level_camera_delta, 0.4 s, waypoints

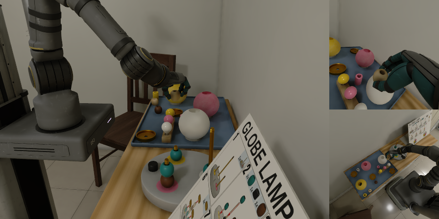R 27 242 724, 2 85 53, 91 -24 34, 26, tips 13 19 104, 18 58 105, 4 58 105. Base. Camera 410, -1 38 93, 100 3 0

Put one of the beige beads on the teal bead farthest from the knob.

R528475415500538500485t501512497i499494498m500494498 B500500500
